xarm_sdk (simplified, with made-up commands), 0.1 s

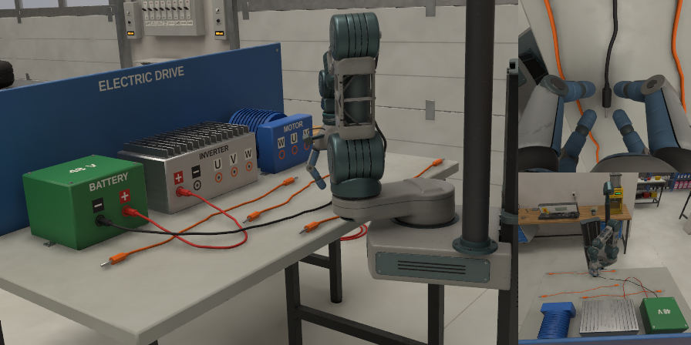R 302 -127 912, 3 -1 -100, 26 -97 2, 42, tips 0 -30 158, 30 0 157, 0 30 158, -30 0 157. Base. Camera -110 1549 1431, 33 -90 -27, -94 -33 -6
arm.set_servo_cartesian([301.7, -127.0, 911.7, 179.1, -1.7, 14.9])
arm.set_gripper_position(221)
arm.move_thumb(0.0, -30.3, 157.6)
arm.move_index(30.3, 0.0, 157.4)
arm.move_middle(0.0, 30.4, 157.7)
arm.move_ring(-30.1, 0.0, 157.0)
base.move(0.0, 0.0, 0.0)

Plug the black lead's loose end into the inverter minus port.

arm.set_servo_cartesian([308.8, -123.6, 881.7, 179.9, 0.2, 14.9])
arm.set_gripper_position(220)
arm.move_thumb(0.0, -29.8, 157.2)
arm.move_index(30.2, 0.0, 157.5)
arm.move_middle(0.0, 30.3, 157.7)
arm.move_ring(-30.2, 0.0, 157.0)
base.move(-0.1, 0.0, 0.0)
